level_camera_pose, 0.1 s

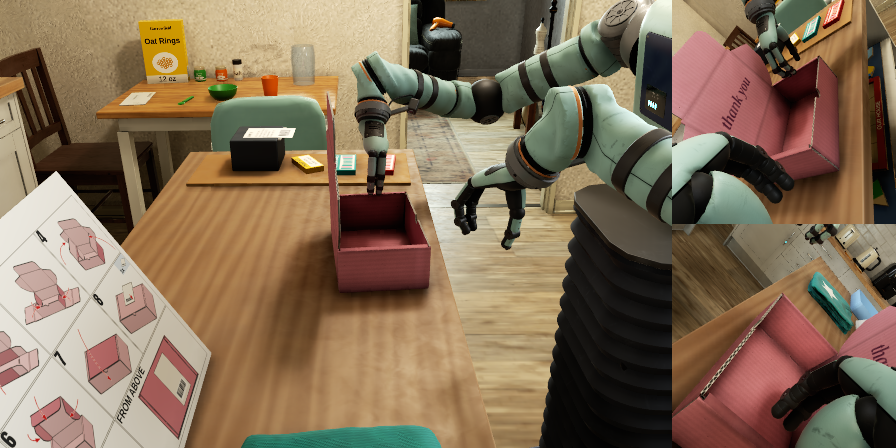R 64 412 1043, -4 100 -2, -7 -2 -100, 36, tips 13 15 104, 18 63 105, 3 64 105. L 191 355 721, -4 100 4, 66 5 -75, 44, tips 13 -11 104, 18 -68 105, 3 -68 105. Base. Camera 1363, -1 42 91, 100 2 0
R516603511496600498493498400036t500500500i500500500m500500500 L548589430496600504566505425044t500500500i500500500m500500500 B500500500

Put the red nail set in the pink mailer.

R522599514499600498480498402036m500501500 Lm500501500
